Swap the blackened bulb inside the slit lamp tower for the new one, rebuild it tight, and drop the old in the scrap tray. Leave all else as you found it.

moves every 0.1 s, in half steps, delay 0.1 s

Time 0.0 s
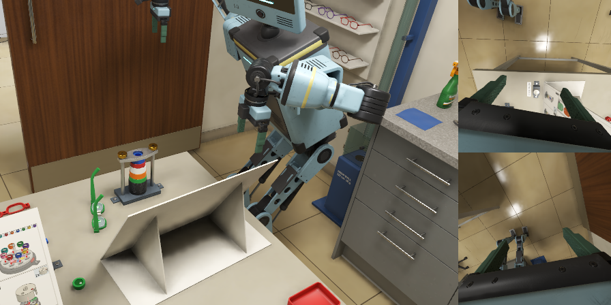C533 R443663710500600500457500591110e489611771 L534674540499600499542500409110e610629529

hold
R500492500e504490498 L500492500e504484504
R502476500e510468497 L500478500e507454513
R502462500500500502500e513450495 L502464500500500502500e508428519
R500462500e511448495 L502462500e508424519
R498476500e505460494 L500474500500500500500e503440514
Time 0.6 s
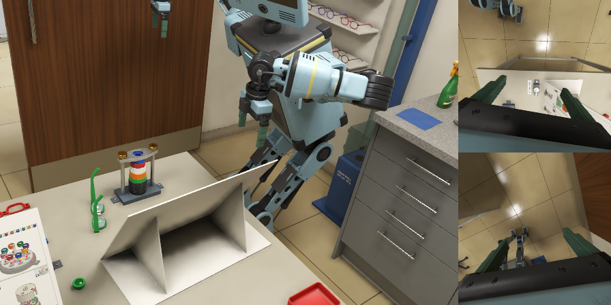C533 R443656710499600500457499590110e491604770 L534668540499600499542500409110e612620532

R498496500500500498500e501482494 L498494500500500498500e495466508
hold
hold
hold
R500498500
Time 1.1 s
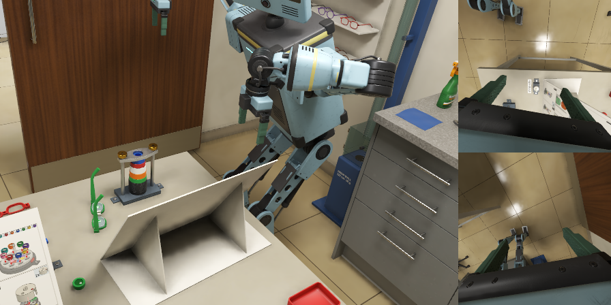C533 R443655710500600500457500590110e492599769 L534666539499600499542500409110e612612534

L500500500 B500500501
B504501507
B511502519
B518503534
B525504547
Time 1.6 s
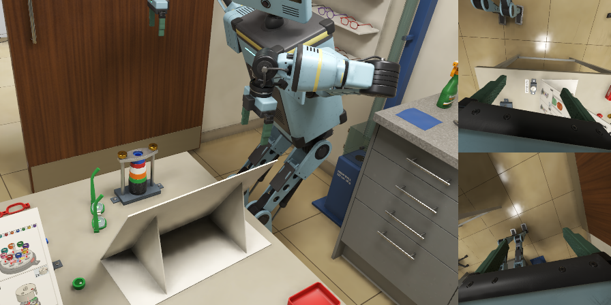C533 R440655703500600500454500589110e488599766 L537666537499600499546500411110e614612533

B530505557
B534506564
B538507571
B539508573
B538508572
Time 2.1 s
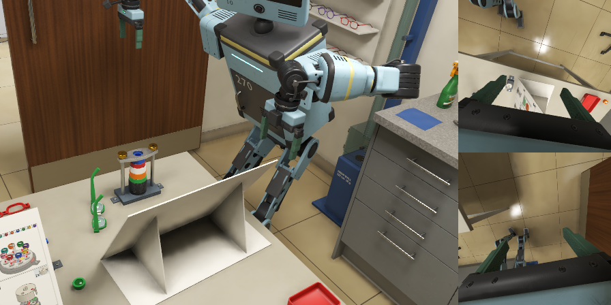C533 R421655658500600500434500575110e455599733 L555666519499600499565500424110e629612534

B537507570
B534506565
B529505555
B524504545
B517503533
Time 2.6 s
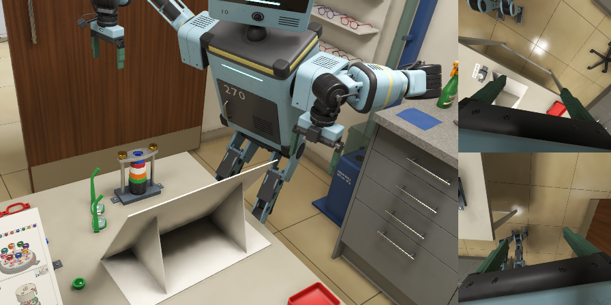C533 R413655609500600501418500557110e428599687 L577667506500600499581500442110e646612539

B510502519
hold
hold
hold
hold
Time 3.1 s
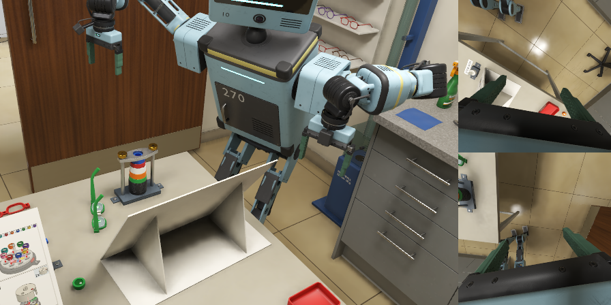C533 R414655599500600500416500554110e423599675 L582666504500600499584500446110e650612541

hold
hold
hold
hold
R500500500500500500460 L500500502506486501460
R500500500500500500460 L500500504514472499460
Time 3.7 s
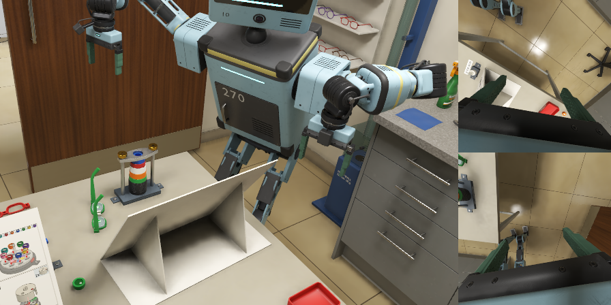C533 R414655599500600500416500554110e423599675 L582666504500600499584500446110e650612541

R500500500500500500460 L500500504522458500460
R500500500500500500460 L499500506528446501460
R500500500500500500467 L497498508532436501460
L495498508536432502500
L495496508536430502500
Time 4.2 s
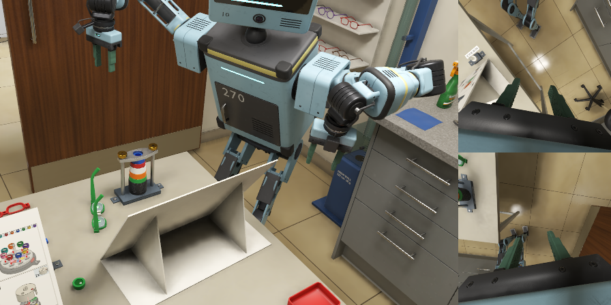C533 R413655599500600500416500553044e423599675 L582666506495598520599508487051e648610539

L495498506536432500500
L493498505532438499500
L494498503528446501500
L496496502520460502500
L496498502514472501500
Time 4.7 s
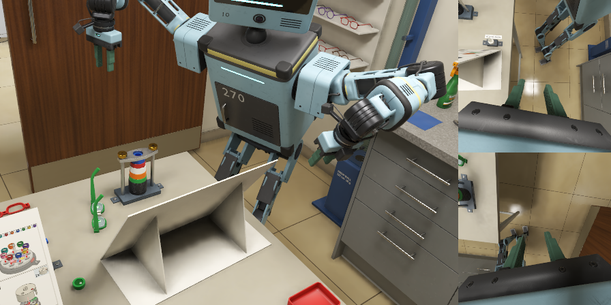C533 R413655599500600500416500553040e423599675 L580666507474588541588503548040e649612539

L498500502508486499500
L500500500502496500500
hold
L500500500
hold
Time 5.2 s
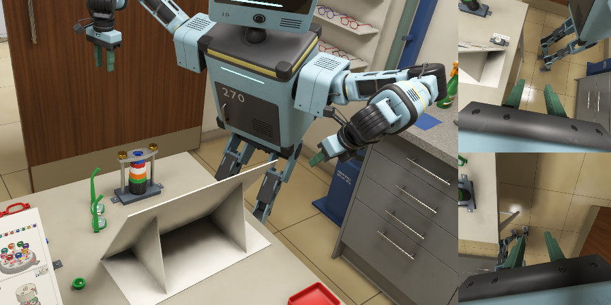C533 R413655599500600500416500553040e423599675 L580665507468585543580500559040e650613540

hold
R498500498498502502500
R498500496496506504500
R497500494496508504500
R495500491493510505500
R493500489491512507500
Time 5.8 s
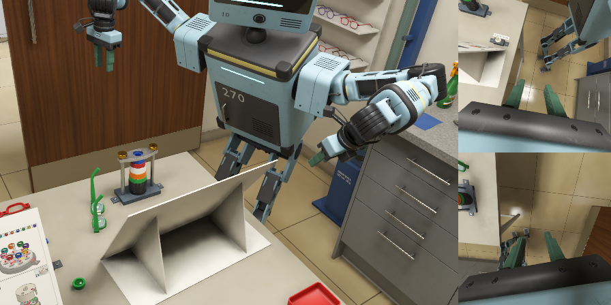C533 R413655598498600498417499556040e423599676 L580665507468585543581500559040e650613540

R493498489489514507500
R493496485487516509500
R492496483483518510500e509492511
R492496481481520510500e511492513
R490492479479522508500e509496515
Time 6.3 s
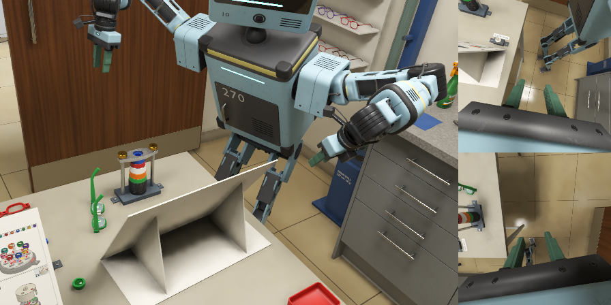C533 R411654594489599488426500568040e425598678 L580665507468585543581500559040e650613540

R490492477475522508500e506498517
R489488475471522509500e508500521
R489486473467524507500e506504525
R489482471463522504500e503510526
R489476467455520503500e501514532
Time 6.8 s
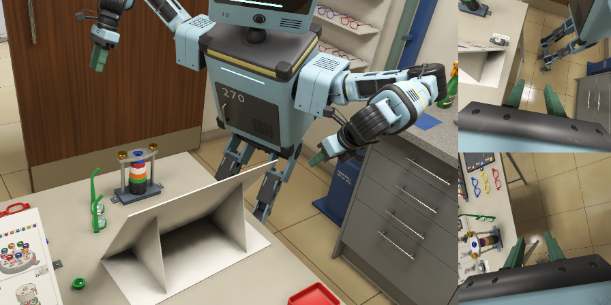C533 R408651587476590465444517581040e427598684 L580665507468585543581500559040e650613540

R492472463450516501500
R494466461446510498500
R496464461442504498500
R498460462442496498500
R503458466444490498500
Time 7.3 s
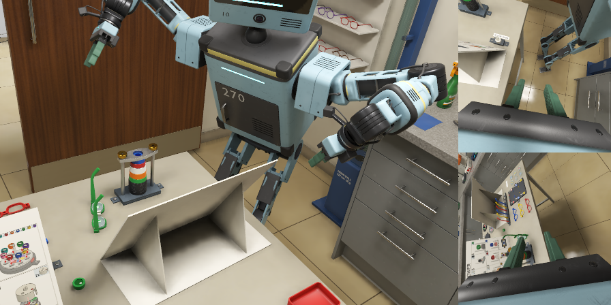C533 R406644578470567432452551572040e424606692 L580665507468585543581500559040e650613540

R509456471448486501500
R513452475448484501500e474588519
R516448482445484502500e476594514
R519442488445482504500e479598508
R523442494447478507500e484592500
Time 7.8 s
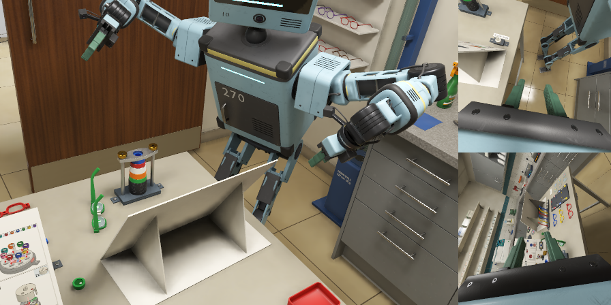C533 R408631570480524405446578531040e417629698 L580665507468585543581500559040e650613540

R522442498449478511500e486586499
R526444503450476515500e487578489
R528454505454476519500e490574483
R534466505459474526500
R542480504465472531500
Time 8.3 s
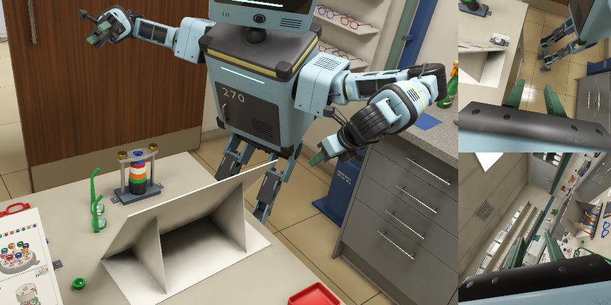C533 R416615569505473404434571477040e413654695 L580665507468585543581500559040e650613540

R546494503468472533500e491552467
R552510499474470536500e490548459
R559528494482468538500e490542457
R565544491488466539500e489534449
R570556487492464539500e490532445
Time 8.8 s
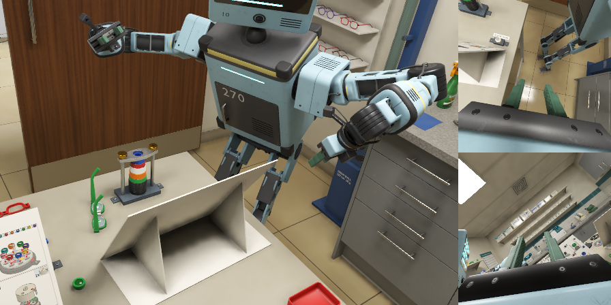C533 R429616569539459417427541445040e411664687 L580665507468585543581500559040e650613540

R570566481498462540500e488528436
R573574475506460541500e490522425
R572578469512460539500e490516417
R570578463516460538500e491506409
R566574461520464536500e496500405
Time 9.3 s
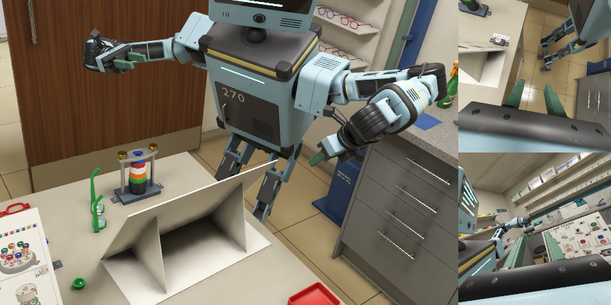C533 R449634563577481440442517420040e408672668 L579665507468585542581500559040e650613540

R562568460522468536500e500492403
R558564460524472539500e504482406
R552560459526476541500e506472406
R546556460528480543500e509462410
R540554464528484545500e515460413
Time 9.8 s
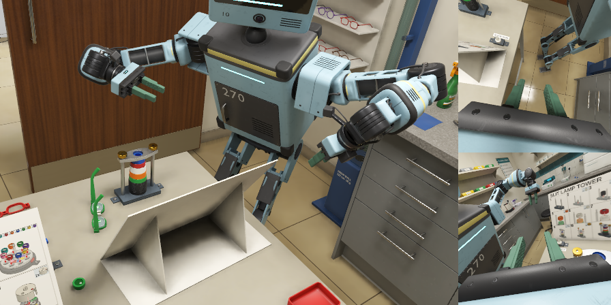C533 R467653551591522466462519409040e409669642 L579665507468585542581500559040e650613540

R532548467527488547500e520456418
R521544470525492549500
R511538471523496549500
R505534474521500548500
R496526476519502548500
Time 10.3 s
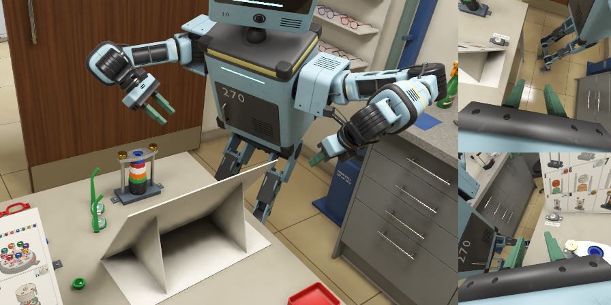C533 R475667542571569488461525412040e416653617 L580665507468585543581500559040e650613540

R490518477517504548500
R486512480515506546500e531456457
R484506482512508543500
R482502484510510541500
R481496486506510537500
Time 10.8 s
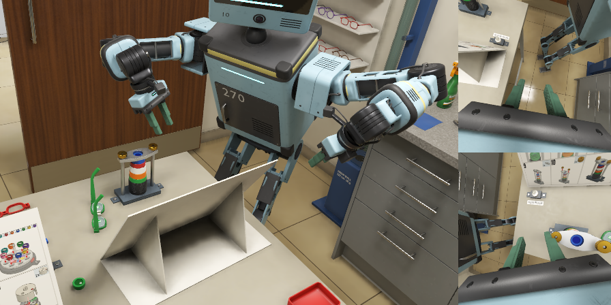C533 R472671536539592497448519417040e422643607 L580665507468585543581500559040e650613540

R481492488505508533500
R481490488505508529500
R483490490503508526500
R487490493502506522500
R490490495502506516500
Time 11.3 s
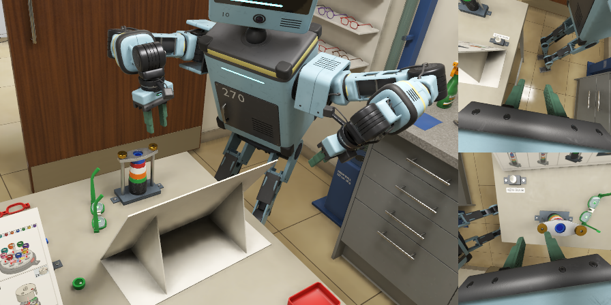C533 R467669533510600499437506422040e429633602 L580665507468585543581500559040e650613540

R492494497501504512500
R494496497499502508500
hold
hold
R500520498
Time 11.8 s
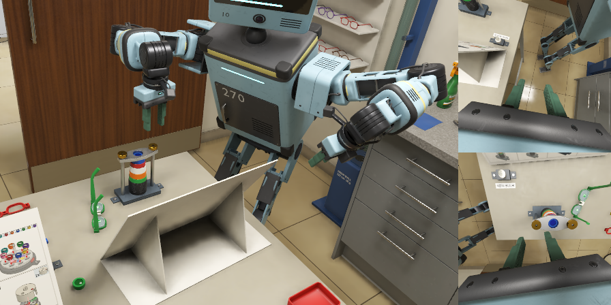C533 R465667532500600500435500424040e431630600 L580665507468585543581500559040e650613540

R498540496e496506502
R495552493502502498500e496510502
R495552491
R497548494500500500500
R498536496
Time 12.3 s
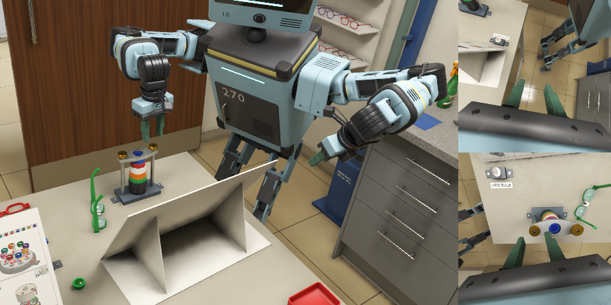C533 R464677531501600501434501425040e431633600 L580665507468585543581500559040e650613540

R498520496
R500510498500500500472
hold
hold
hold
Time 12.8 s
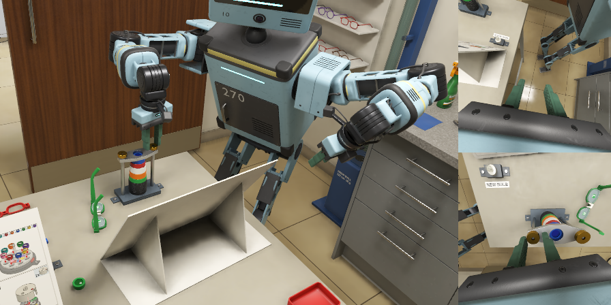C533 R465683531500600501435501424025e430636600 L580665507468585543581500559040e650613540

R496500496500492500500
R494500495498452498500
R494500495498408498500
R496500496498388498500
R496500498498384500500
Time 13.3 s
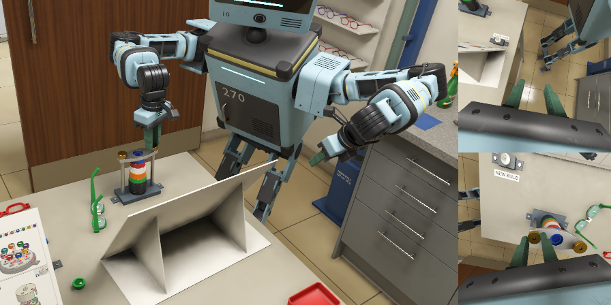C533 R465683530501600501465501406025e430637600 L580665507468585543581500559040e650613540

R496500498498382500500
R496500500498380498500
R496500500498382498500
R496500500498382498500
R496500502498382498500
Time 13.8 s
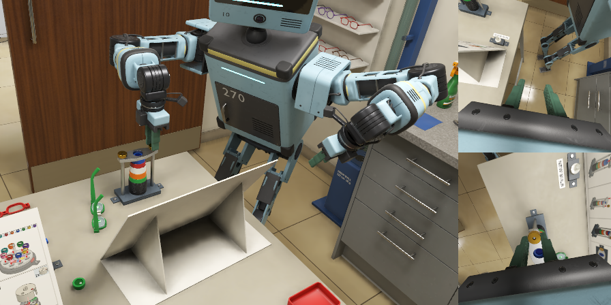C533 R465683530500600501575500434024e431639599 L580665507468585543581500559040e650613540

R494500501498382498500
R494500503498382498500
R492500503500382498500e498498502
R492500503500380498500e498496502
R490500503500384498500
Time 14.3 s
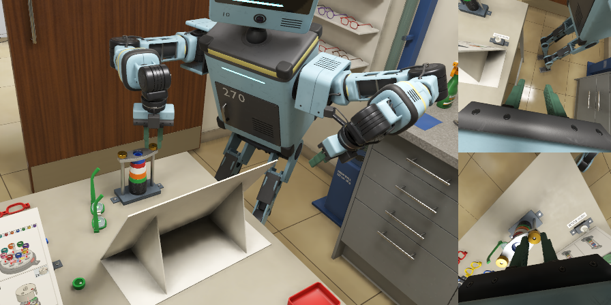C533 R465683530500600500596500528024e431640599 L580665507468585543581500559040e650613540

R490500503500384498500
R488500503502382500500
R488500501502382500500
R488500501500382500500
R486500501500382500500
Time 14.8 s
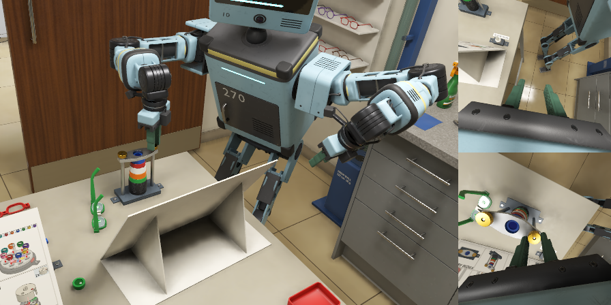C533 R466683530501600500518500598024e430641599 L580665507468585543581501559040e650613540

R486500499500382500500
R486500499498384500500
R486500497496384500500
R488500497496384500500
R488500495496382500500
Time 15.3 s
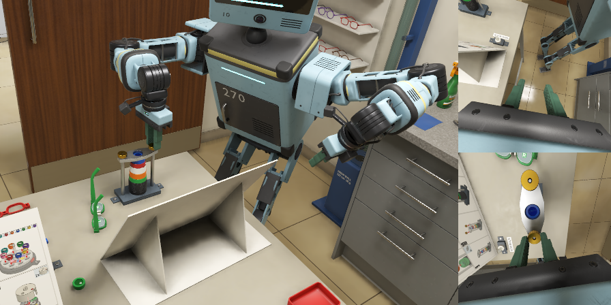C533 R465682531501600501414501551024e430642599 L580665507468585543581500559040e650613540

R488500495498382500500e500494502
R490500495498392500500
R490500495498432500500
R492500495498476500500
hold
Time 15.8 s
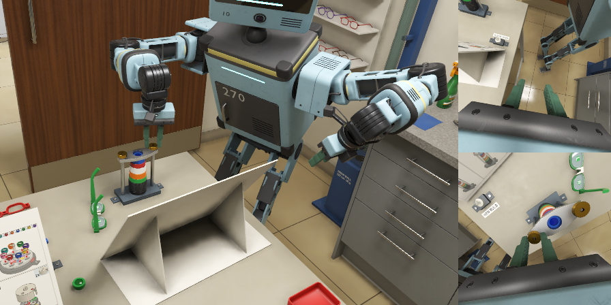C533 R465682531500600501405500469024e431642598 L580665508468585543581500559040e650613540

hold
R498504496498548500515e497462508
R502508498498596500500e499430514
R504504500500614502500e503450508
R502498502500616502500
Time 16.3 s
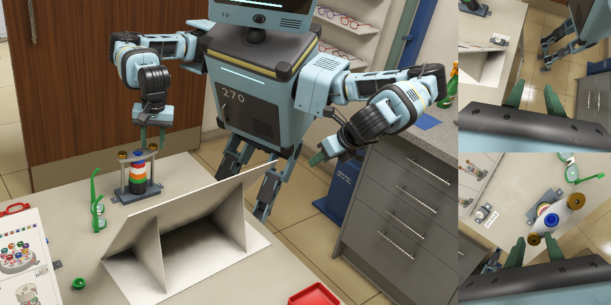C533 R465684530500600500400500503039e430634600 L579665507468585543581500559040e650613540

R500500502500618502500
R498500500500618500500e502486500
R500500500502620500500
R502500500502620502500
R502498500500614502500
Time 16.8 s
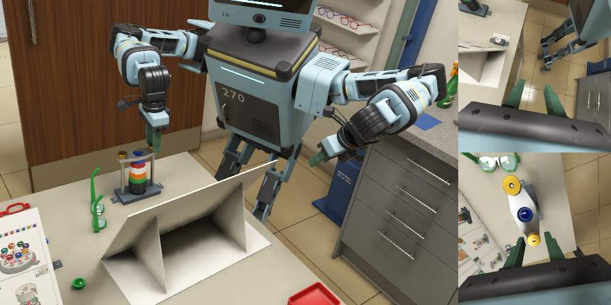C533 R465684531501600501459500591039e431630601 L579665507468585543581500559040e650613540

R500498500500610502500
R498500500502610502500
R500502500502616502500
R502500500500618502500
R500500500500620502500
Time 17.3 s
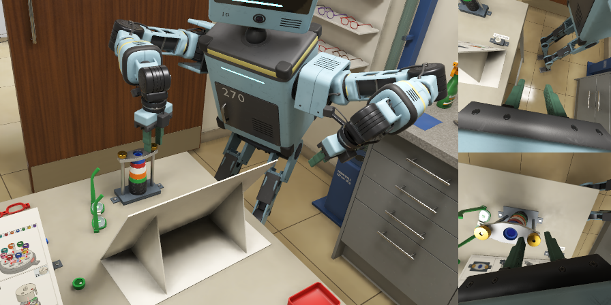C533 R465683531500600501560499580039e432627601 L580665507468585543581500559040e650613540

R500500500502618502500
R500500500502618502500
R500500500500618502500e506482501
R500500500500618502500
R500500500502618502500
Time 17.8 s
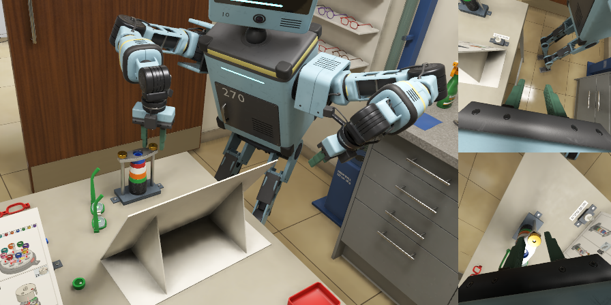C533 R465683531500600500598500480039e433624601 L580665507468585543581500559040e650613540

R500498500502618502500e510478501
R500500500502620502500
R502500500500620502500
R502500500502618502500
R500498500502614502472
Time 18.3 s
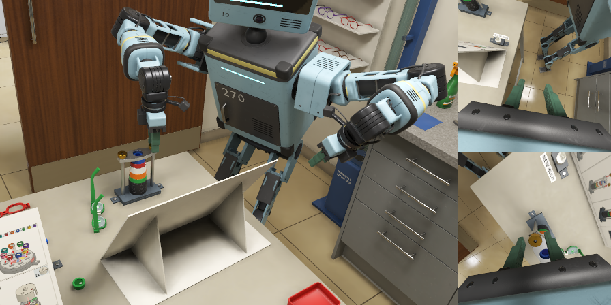C533 R465684531500600500524500403039e435619602 L580665507468585543581500559040e650613540

R500500500500548500500e508486499
R500500500498452498500
R500500504500396498500
R500500502500382498500
R500500502500378498500
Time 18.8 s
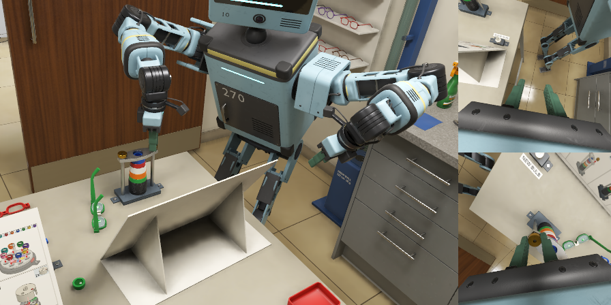C533 R465683530500600500516500401024e435618602 L580665507468585543581500559040e650613540

R500500502498378498500
R500500502498380498500e490518501
R500500500498382496500
R500500500500380496500
R502500500498382496500e494514499
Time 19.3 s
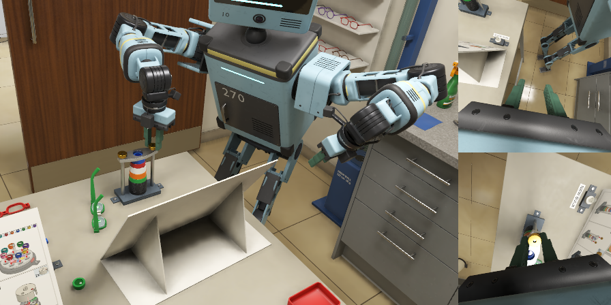C533 R465683531500600500596501473024e433623601 L580665507468585543581500559040e650613540

R502500500498382496500
R502500500500382496500
R502500500500382496500
R504500500501380494500e496516498
R504500500500380496500
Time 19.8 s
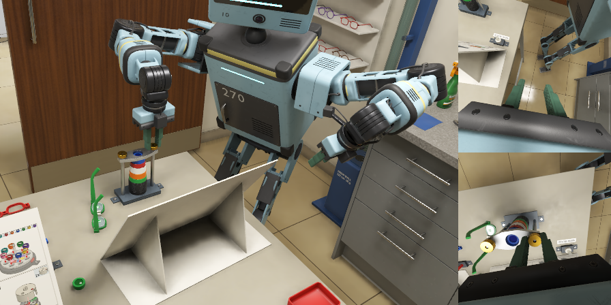C533 R465683530499600500567501574024e432628601 L579665507468585543581500559040e650613540

R504500502500382496500
R504500502502380496500
R504500502502382496500e500508498
R504500502500380498500
R504500504500382498500
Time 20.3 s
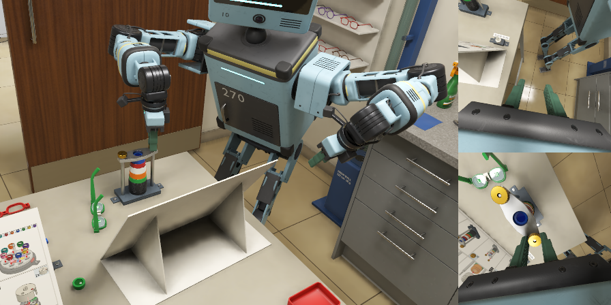C533 R465683530500600500452500588024e431632600 L579665507468585543581500559040e650613540

R504500504500380496500
R504500504500380496500
R504500504500384496500e500504498
R502500504502386498500
R501500506502414498500
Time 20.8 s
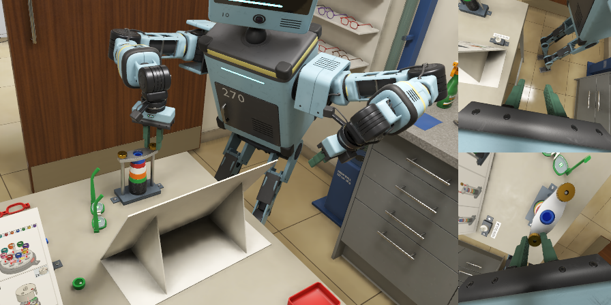C533 R465683530500600500400500507024e430634600 L580665507468585543581500559040e650613540

R501500506502462498500
hold
hold
R500500502500500500500
hold
hold
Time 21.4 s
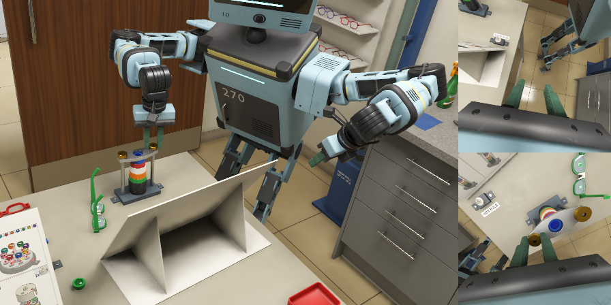C533 R465683530500600499405499468024e431635600 L580665507468585543581500559040e650613540

hold
R500500500500500500500
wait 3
R500500502502548498515
R500500504502594500500
R500500504502610502500
R500500502502616502500
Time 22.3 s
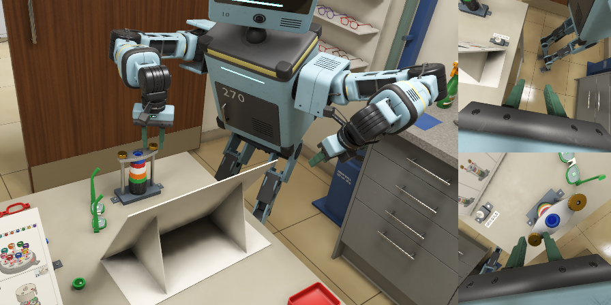C533 R465683530500600500400500502040e431634600 L580665507468585543581500559040e650613540

R500500500500618500500
R500500500500620502500e502484502
R500500500502618502500
R502500500500618502500
R502502500500618502500
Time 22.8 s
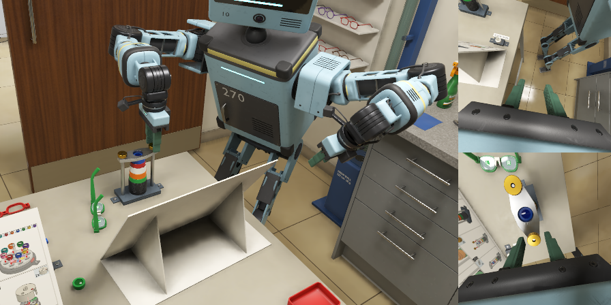C533 R465683530500600501457499590039e431631600 L580665507468585543581500559040e650613540

R500500500500620502500
R500500500502620502500e504482502
R500500500502618500500
R500498500500620502500
R500498500500618502500
